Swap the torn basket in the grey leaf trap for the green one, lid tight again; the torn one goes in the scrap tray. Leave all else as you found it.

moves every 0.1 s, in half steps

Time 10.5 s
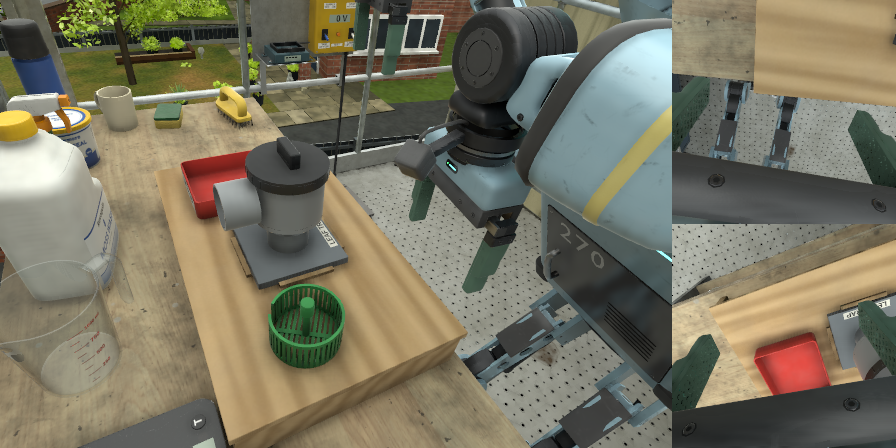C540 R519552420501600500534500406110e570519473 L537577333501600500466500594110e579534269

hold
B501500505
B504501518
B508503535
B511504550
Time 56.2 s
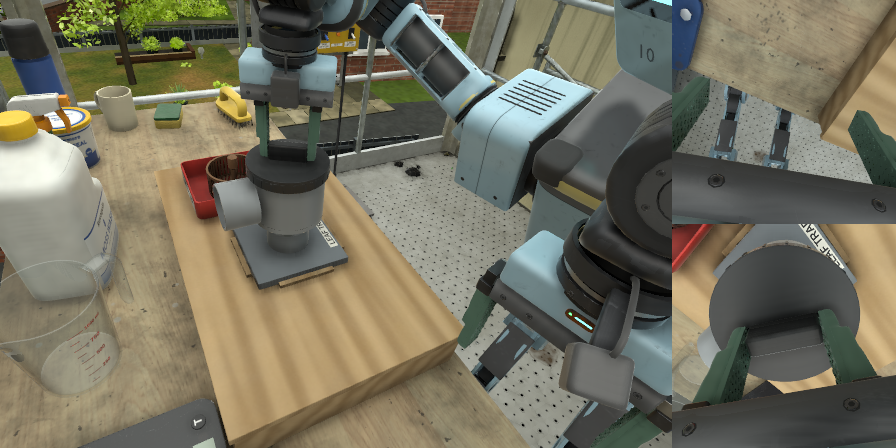C540 R489571370500600501599500486053e520533438 L546577291500600501436500576110e607534245

R500502500496612499500e508492503
R500502500496612499500
R500502500496612501500
R500502500498612502500
R500502500498614502500
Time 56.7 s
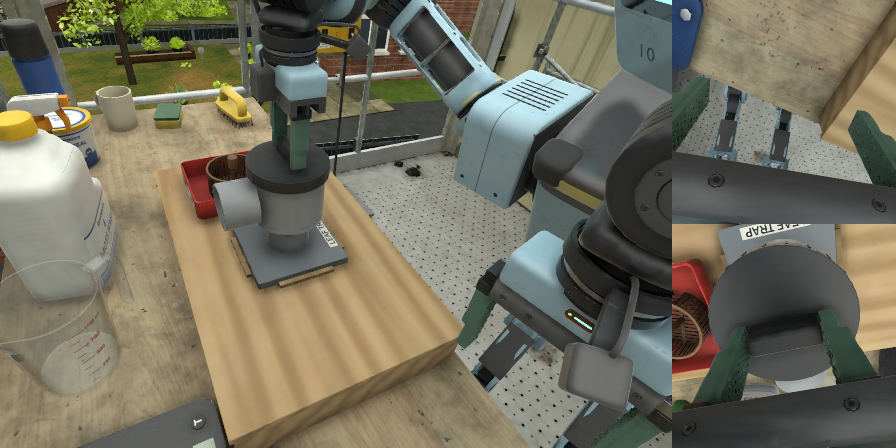C540 R489571370500600501538501407053e523528437 L546577291500600501436500576110e607534245

R500502500498614502500
R500502500498612502500
R500502502498612502500
R500502502498612502500
R500502502498612502500
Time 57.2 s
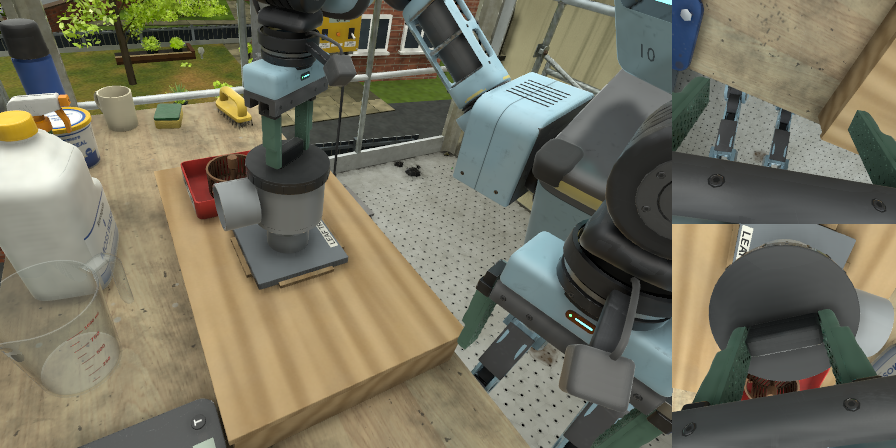C540 R489571370501600501439501421053e529519435 L546577291500600501436500576110e607534245

R500502502497612504500
R500502502497612504500
R500502502497612504500
R500502502497608504500
R500502502499588504500e518482491
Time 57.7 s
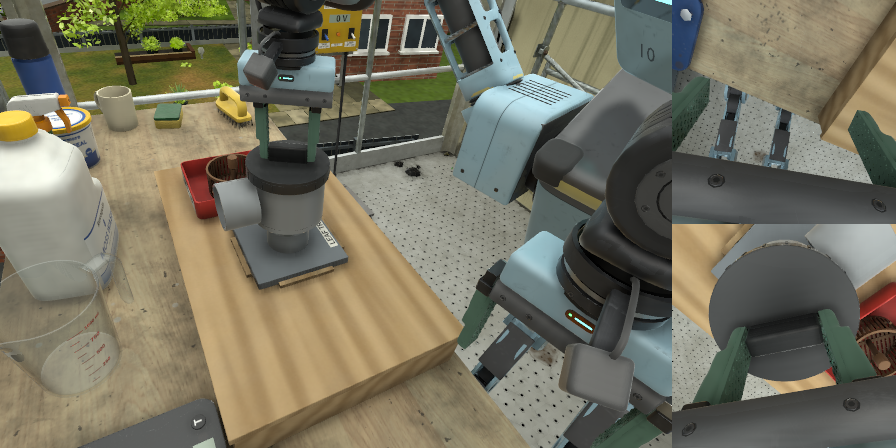C540 R489571370501600500400501510053e537510430 L546577291500600501436500576110e607534245

R500500502499564504500e499504506
R500500502499550504500e494510511
R500500502500544502500
R500500502500536502500e521480485
R500500502500528502500e533466473
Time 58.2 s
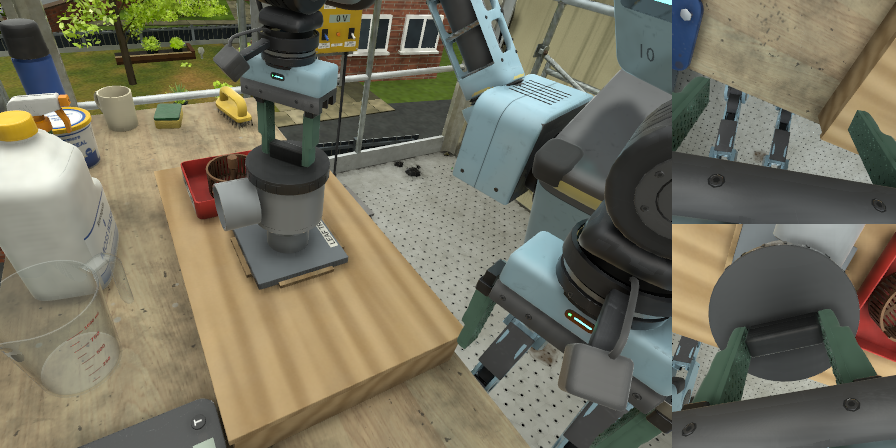C540 R489571370501600500411501545053e538509429 L546577291501600501436500576110e607534245

R500500502502520502500
R500500502502516502500
hold
hold
R498500502502510500513
hold
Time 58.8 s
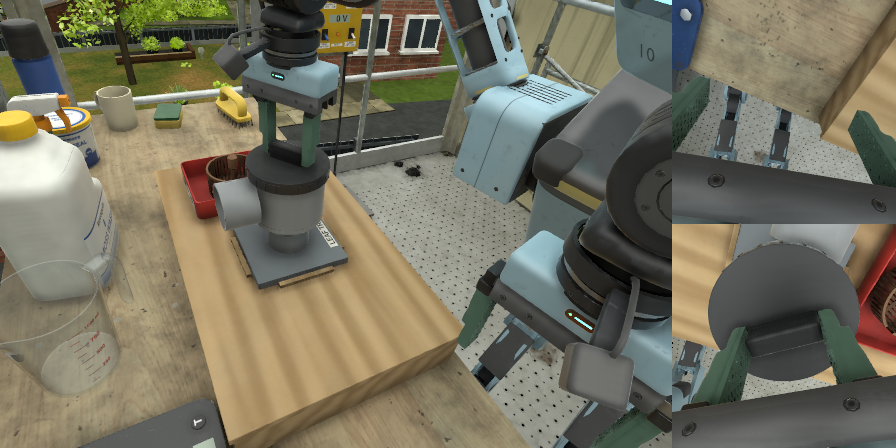C540 R489571370500600500412501548053e540507427 L546577291500600501436500576110e607534245

hold
R500500498500506502500
R502498498500500502510
R502486500500480500500
R500468500500456500500
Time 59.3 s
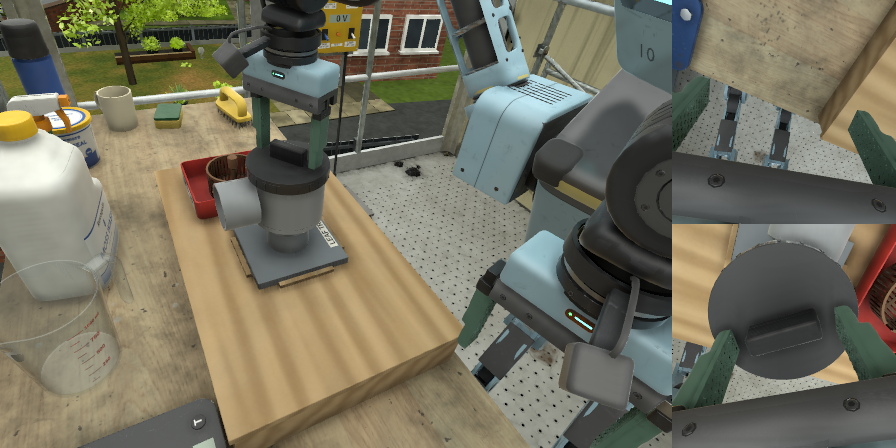C540 R489570370500600500412500547076e540506427 L546577291500600501436500576110e607534245

R499444504500438500500
R500428512502430500500
R501432541502434500500
R499450571500444500500
R499474593500468500500
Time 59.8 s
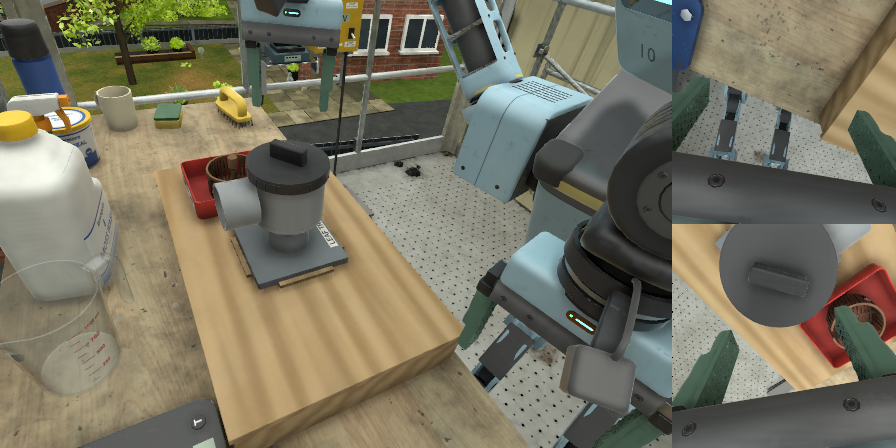C540 R489555378499600500400499491076e540512436 L546577291500600501436500576110e607534245

R499492597
R499500575502498498500
R500502547
R500502520
R499500506
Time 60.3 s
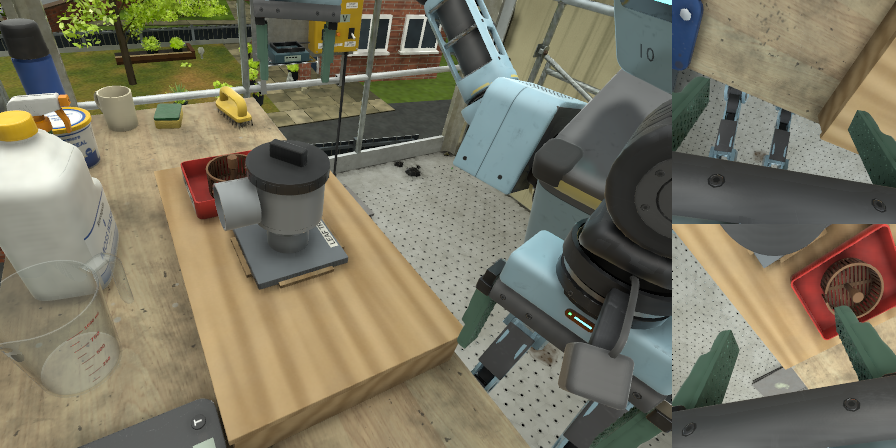C540 R489554395500600500401500486076e543519447 L546577291500600501436500576110e607534245

hold
hold
hold
hold
hold
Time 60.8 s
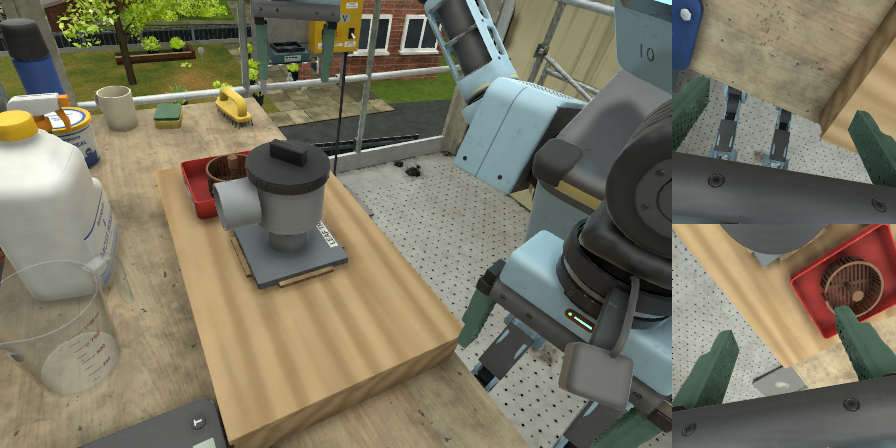C540 R488554395500600500401500486076e543519446 L546577291500600501436500576110e607534245

hold
hold
hold
hold
hold
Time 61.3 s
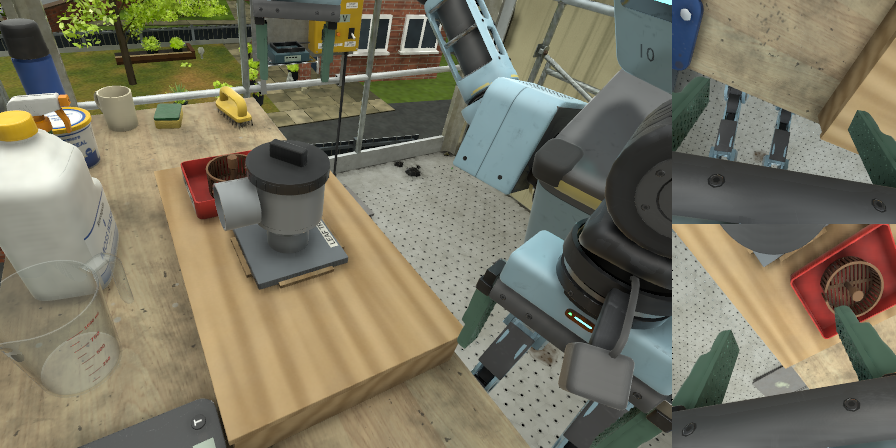C540 R488554395500600500401500486076e543519446 L546577291500600500436500576110e607534245

done
